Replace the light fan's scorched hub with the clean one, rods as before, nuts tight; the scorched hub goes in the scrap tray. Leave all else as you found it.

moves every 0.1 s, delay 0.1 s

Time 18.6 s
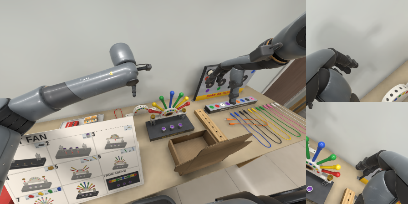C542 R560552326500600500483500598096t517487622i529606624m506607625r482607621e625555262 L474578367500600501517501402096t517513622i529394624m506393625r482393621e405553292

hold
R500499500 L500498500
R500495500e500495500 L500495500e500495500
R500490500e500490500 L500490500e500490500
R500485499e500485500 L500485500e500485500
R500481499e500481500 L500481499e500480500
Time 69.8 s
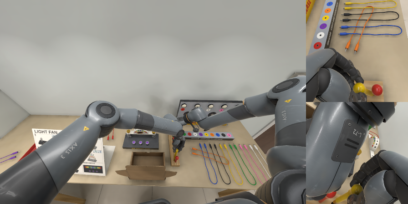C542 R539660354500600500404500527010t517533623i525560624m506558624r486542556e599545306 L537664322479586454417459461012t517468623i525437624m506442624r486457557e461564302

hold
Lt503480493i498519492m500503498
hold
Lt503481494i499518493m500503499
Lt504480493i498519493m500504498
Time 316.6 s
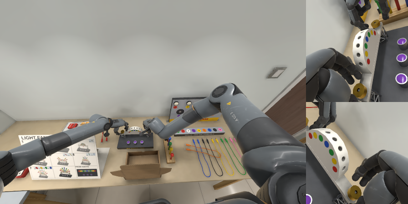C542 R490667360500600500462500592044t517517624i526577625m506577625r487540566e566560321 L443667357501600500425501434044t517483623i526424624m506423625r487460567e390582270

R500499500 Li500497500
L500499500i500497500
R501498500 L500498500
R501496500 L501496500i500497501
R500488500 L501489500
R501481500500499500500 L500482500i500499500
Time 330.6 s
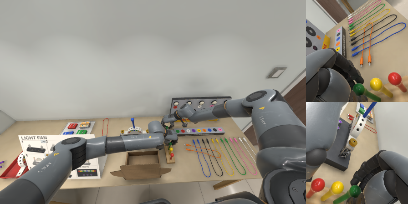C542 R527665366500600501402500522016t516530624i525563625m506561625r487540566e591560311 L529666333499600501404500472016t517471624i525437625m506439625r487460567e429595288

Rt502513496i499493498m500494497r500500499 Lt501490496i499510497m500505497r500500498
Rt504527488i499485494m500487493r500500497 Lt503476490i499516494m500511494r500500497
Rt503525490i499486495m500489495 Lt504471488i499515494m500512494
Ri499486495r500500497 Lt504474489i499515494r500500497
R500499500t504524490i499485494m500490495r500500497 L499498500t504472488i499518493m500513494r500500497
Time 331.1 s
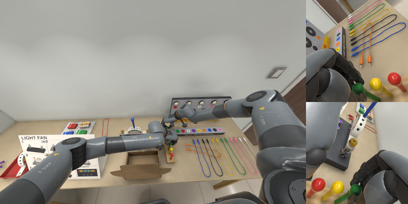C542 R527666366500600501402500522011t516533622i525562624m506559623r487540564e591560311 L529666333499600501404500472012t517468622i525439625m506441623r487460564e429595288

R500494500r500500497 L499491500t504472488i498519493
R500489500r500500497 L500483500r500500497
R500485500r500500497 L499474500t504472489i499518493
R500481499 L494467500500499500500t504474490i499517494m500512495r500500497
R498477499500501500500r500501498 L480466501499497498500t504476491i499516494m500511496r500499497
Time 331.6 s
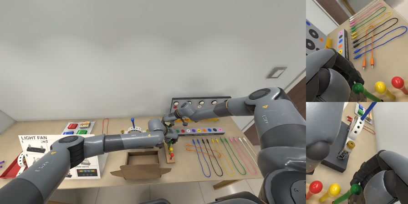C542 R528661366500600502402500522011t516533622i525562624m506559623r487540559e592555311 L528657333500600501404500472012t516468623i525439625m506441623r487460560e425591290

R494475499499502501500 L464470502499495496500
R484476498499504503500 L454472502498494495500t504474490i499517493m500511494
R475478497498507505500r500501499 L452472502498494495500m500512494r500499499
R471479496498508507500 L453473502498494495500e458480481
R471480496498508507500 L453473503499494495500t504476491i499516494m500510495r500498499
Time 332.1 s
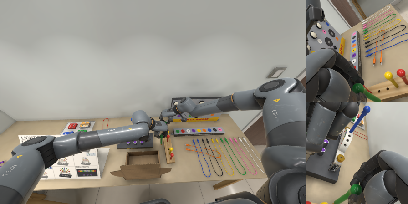C542 R520648365494600500405495530011t516533622i525562624m506559623r487542557e594548310 L508641334507600500408507462012t517469623i525440625m506442623r487458557e402583282

R471480496498509507500 L453473504499494495500
R470480496498509508500 L452474504498494495500
R470480496498509507500 L451478509498494495500
R471481496498509507500 L451483514498493495500
R470480496499509507500 L452489521498492494500
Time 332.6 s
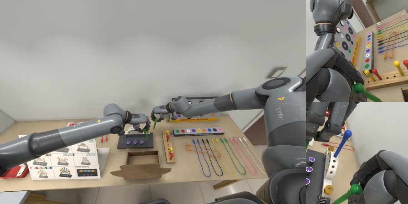C542 R503637363481598498412484545011t516533622i525562624m506559623r487542557e593547310 L482627337517599500414515452012t517469623i525440625m506442623r486457556e385572268

R472482496498508507500t504525489i499484494m500489495r500501499 L453495526498492493500
R474483497498508507500t503523490m500490495 L455499529498492493500
R476485497499507506500 L456502530498491494500
R478488497499506505500m500490496 L461503527498492494500
R481493497499505504500 L468503522499494495500
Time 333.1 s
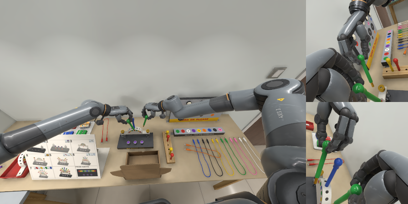C542 R488628361469595499422475558011t516533622i525562624m506559623r486543556e592550311 L458625352529596500425523438012t517469623i525440625m506442623r486457556e381571262

R487501498499503503500 L481508516499496497500e503505503
R492506499 L492513509499497498500e504506505
R496506500500501501500 L499510504
R499502500
hold
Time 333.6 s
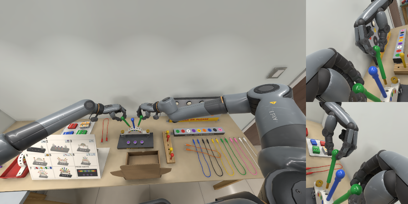C542 R482629360465594499426474562011t516533622i525562624m506559623r486543556e591555312 L451630358534594500430526434012t517469623i525440625m506442623r486457556e383573263

hold
hold
hold
R500503499501500501500 L501504499501499499500
R501506497502500502500 L503508498502499499500
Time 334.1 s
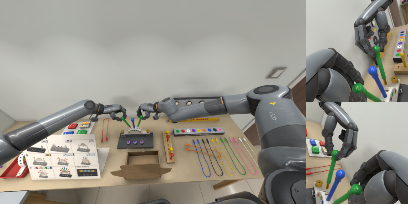C542 R482629360465594499426473562011t516533622i525562624m506559623r486543556e591556312 L451630358534594501430526434012t517469623i525440625m506442623r486457556e383574263

R501508496502501502500 L503508498502500499500
R500507497502501502500 L503505499
R499506498 L502505501
R498505500 L502505502
R497504502t505523491 L502505501
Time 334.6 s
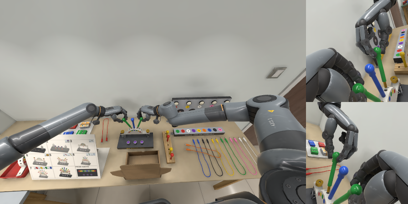C542 R482633359463593502427469562011t516533622i525562624m506559623r486543556e593564310 L452633358535593503430528434012t517469623i525440625m506442623r486457556e383576263

R498505501 L501504500
R498505500 L501502499
R499504499
R499502500501500500500
L500500500
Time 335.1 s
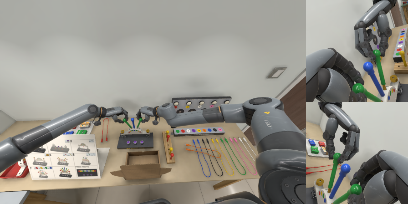C542 R481635359463593502427469562011t517533622i525562624m506558623r486543556e592566310 L453635358535593503431528434012t517469623i525440625m506442623r486457556e384577263

hold
hold
R499503499 L501503499
R498506499 L502506499
R497508499 L503508499
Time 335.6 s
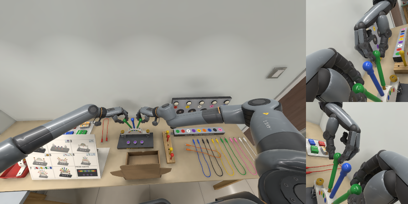C542 R480637359463593503427469561011t517533622i525562624m506558623r486543556e592568310 L453636357535593503431528434012t517469623i525440625m506442623r486457556e384577263

R497508500 L503508499
R498505500
Rt503523491 L500501500
R500501499t503527489i499482493m500489495
Rt503526489
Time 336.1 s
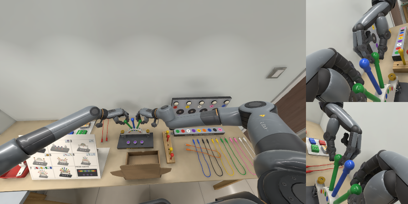C542 R480639359463593503427469561011t517533622i525562624m506558623r486543556e591570310 L454638357535593503431528434012t517469623i525440625m506442623r486457556e384578263

R500501500t502517494i499488496m500493497 Lt503482494i499512496m500508496
Rt501506499i500496499m500497499 Lt501494499i500504499m500503499
Rt501499500i500501500m500501500 Lt500501500i500499500m500499500
Rt501499500i500501500m500501500 Lt500501500i500499500m500499500
Rt500499500i500502500m500502500 Lt500501500i500498500m500498500
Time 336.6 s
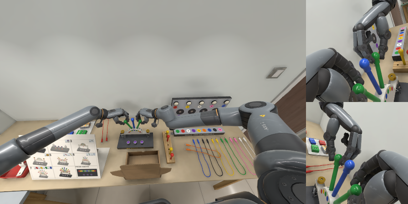C542 R480639359463593503427469561014t517531622i525564624m506560623r486543556e591570310 L454638357535593503431528434015t517471623i525438625m506440624r486457556e384578263

Rt500498500i500502500m500502500 Lt500502500i500498500m500498500
Rt500494500i501506500m500508500r500499502 Lt500505500i501493500m500493500r500501502
Rt500488501i501511500m500514501r500499505 Lt500511500i501488499m500487500r500502506
R500499500t500488501i501511500m500514501r500499505 Lt500511501i501487500m500486501r500503506
Rr500499505 Lt500507500m500490501r500502507
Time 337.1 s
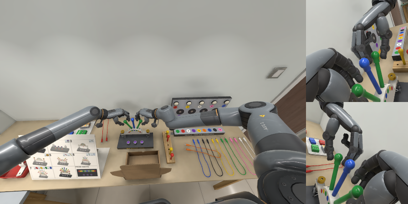C542 R480639359463593503427469561036t517521623i526574624m506573624r487542560e591570310 L454638357535593503431528434036t517480623i526427625m506428624r487459561e384578263

Rr500499505 Lt500503500i500496500r500501505
Rr500499505 Lm500498500r500500504
Rm500501500
hold
hold
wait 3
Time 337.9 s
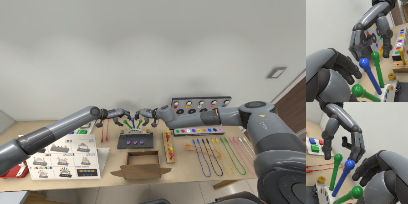C542 R480639359463593503427469561044t517517623i526577624m506577624r487541566e591570310 L454638357535593503431528434044t517483623i526423625m506423624r487460566e384578263

R501499500 L500499500
R501497500 L499498500
R502496500 L499497500
R503492499 L498493499
R505488499 L497488499
R507484499501499499500 L499484498501502501500
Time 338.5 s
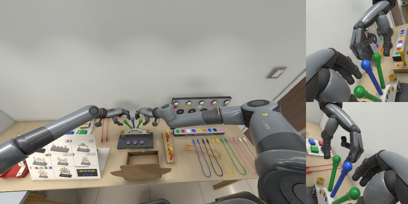C542 R481635359463593503427469561044t517517623i526577624m506577624r487541566e592566309 L453635357535593503431528434044t517483623i526423625m506423624r487460566e384577262

R510484499 L504481497502504502500
R516491500500497497500 L514481496503508504500e500488507
R523501500500494495500 L524483494503512506500
R528507500501492494500 L534486492504515508500
R530512500501492493500 L542490491505517509500
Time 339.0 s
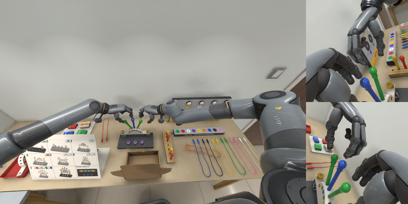C542 R491633359469595502421473555044t517517623i526577624m506577624r487541566e597556308 L462627354527596503418525449044t517483623i526423625m506423624r487460566e385572267

R530513500501491492500 L545493489505518510500
R529514500501491492500 L544496487505518509500
R529515500501492492500 L543503485505516508500
R528517499500492493500 L542509484504514507500e519502521
R527519500500492493500 L539515482503513506500e519503519
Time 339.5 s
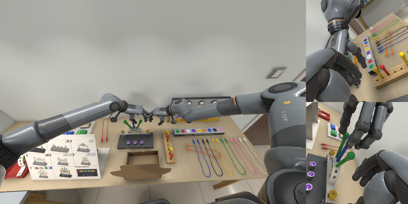C542 R508641359482598500410484541044t517517623i526577624m506577624r487541566e597549307 L485627347512599505403513479044t517483623i526423625m506423624r487460566e394573279

R526520500501492493500 L536519482503511506500
R525520499501492493500 L535522482503510505500
R525520499501493494500 L535523481503510505500
R523519499501494494500 L534524481503509504500
R521519499500494494500 L534524481503509504500
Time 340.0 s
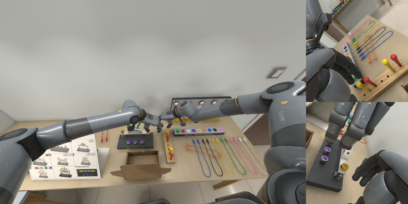C542 R522652359494600500404495528044t517517623i526577624m506577624r487541566e597550308 L504639337503600509400503499044t517483623i526423625m506423624r487460566e406578287

R516517499500495495500 L534524481503509505500
R513516500501496497500 L533523481503509505500
R508516500 L532523481503509504500
R504514499500499499500 L531522482503508504500
R501507500 L528521484503507504500
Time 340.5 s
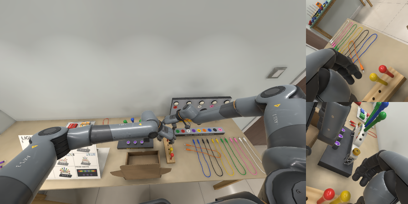C542 R528660359499600500402499522044t517517623i526577624m506577624r487541566e596553308 L520651328497599513401495514044t517483623i526423625m506423624r487460566e418583292

L523520487502507503500
R499500500 L515519492501505502500
L508517496
L503511499501501500500
hold
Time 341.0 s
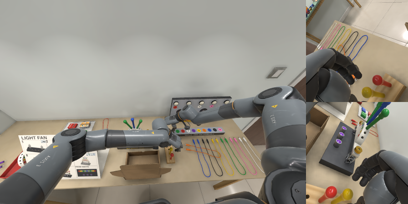C542 R528661359500600500402500522044t517517623i526577624m506577624r487541566e596554308 L529661324494598516403490523044t517483623i526423625m506423624r487460566e430588293

hold
L500500499
R500501500t500503500i500498500m500498500 L500501499t500497500i500503500m500503500
R500508499t500508500i499492500m500492500 L500509500t500492500i499508500m500508500
R499515498t500512500i499489500m500488500 L500516501t500488500i499512500m500512500
R499516498501500499500t500511500i499489500m500488500 L500516501501500500500t500489500i499512500m500512500
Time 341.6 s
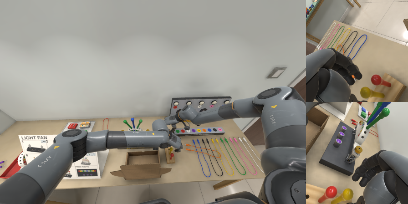C542 R528664359500600500402500522035t517521623i526572624m506573624r487541566e595557309 L529664324494598517403490523034t517479623i526428625m506428624r487460566e431590293

R500512499t500510500i499489500m500489500 L500512502t500490500i499511500m500511500
R500506500500500500500t500505500i500496500m500495500 L500506501t500495500i499506500m500505500
Rt500498500i500501500m500501500 Lt500502500i500501500m500500499
Rt502514495i500494497m500495497r500500499 Lt502486495i499507497m500506497r500500499
Rt504529487i499485494m500487493r500500497 Lt504470487i499515494m500514493r500500497
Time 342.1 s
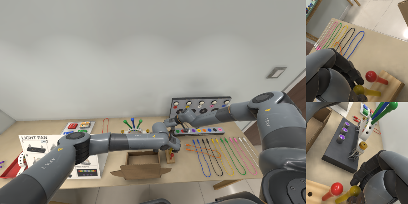C542 R528668359501600501402500522018t516529624i525564625m506563625r487541566e595560309 L529668325494598518403490523017t516472624i525438625m506438624r487460566e432591292

Rt506539480i498479492m500480490 Lt506460480i498520491m500519491
Ri498479492m500482491r500500497 Li498520491m500518491r500500497
Rt505535482i498478491m500482491r500500497 Lt506462480i498522490m500520490r500500497
Rt504532484i498479492m500483492 L500499500
R500496500t503526489i499482494m500486494r500500497 L500492500t506463481i498522491r500500497e499493504
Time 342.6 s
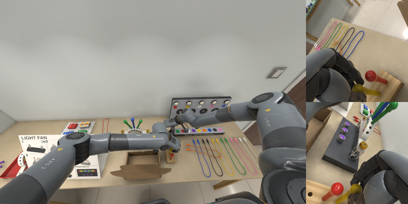C542 R528668358500600501402500522011t517534622i525563624m506560623r487541562e595560309 L529668325494598518403490523012t517468622i525439624m506439624r487460562e432591292

R500491500t503524491i499484495m500488495r500500497 L500483500t505465483i498521492m500519491r500500497
R500487500t503524490 L498473499500499500500t505467484i498519492m500518491
R500484500r500501497 L494467499499497499500t504469486i499518492m500516492r500499498
R500480499t503524491i499485495m500489495 L479467500497492496500t504472488i499517493m500515493r500499498
R499478500500501501500 L462471501495487493500t504474489i499516494m500514494
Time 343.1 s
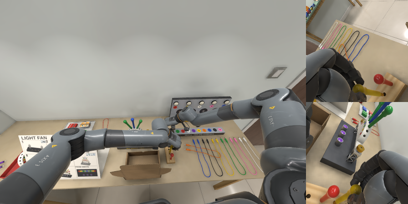C542 R528662358500600501402500522012t517533622i525563624m506560624r487541558e596554308 L527656324495598517402491519012t516468622i525439624m506439624r487459558e423585293

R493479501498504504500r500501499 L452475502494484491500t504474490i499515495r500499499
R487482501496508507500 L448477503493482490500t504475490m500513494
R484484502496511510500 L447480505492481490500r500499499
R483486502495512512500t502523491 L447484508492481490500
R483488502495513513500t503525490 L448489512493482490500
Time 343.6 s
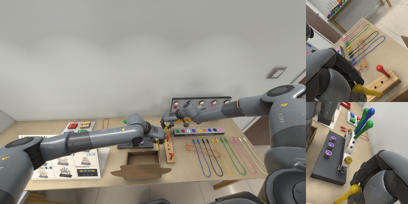C542 R522652359488599496407490534012t517533623i525563624m506560624r486542556e600553305 L502643326509599505401509488013t517468623i525439625m506439624r486458557e396582276

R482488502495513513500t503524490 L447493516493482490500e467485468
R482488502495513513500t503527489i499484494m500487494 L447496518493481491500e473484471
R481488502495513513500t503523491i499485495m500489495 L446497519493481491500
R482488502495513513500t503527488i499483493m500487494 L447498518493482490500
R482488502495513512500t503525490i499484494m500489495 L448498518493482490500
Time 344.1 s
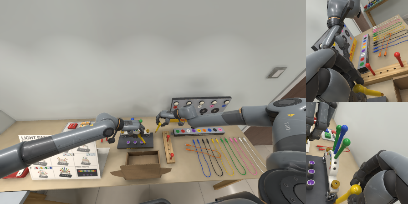C542 R511645360463593492422474557011t516533622i525562624m506559623r486542556e605563300 L473639334527596499415523453013t517468623i525439625m506439624r486458556e382575260

R482489501496513512500t504528487i499483493m500488494 L447498518493481490500
R483489501496512512500t505531485i498481492m500486493 L447498518493481490500
R485490501496511511500t505532484m500485493 L449498520494482491500
R486491501497510510500t505529487i499482493m500487494 L453497524494484492500
R486495501497508508500t505528487 L464498528495488493500e503504505
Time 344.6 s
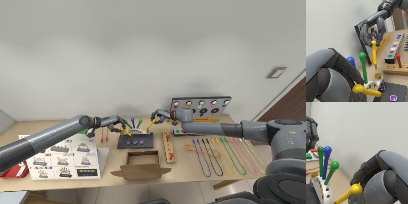C542 R502639360443582495444465575010t516534622i525562624m506559623r486542556e607580291 L446637345544590500441529424013t517468623i525439625m506439624r486458556e378574250

R487499501497506506500t504522491i499485494m500490495 L477499530497492495500
R489503501499504504500t503521492i499486495m500491496 L492504525498495498500
R492506500500502502500 L502510515
R496504500500501501500t503521492 L504507506500499500500
R499501499 L502502501
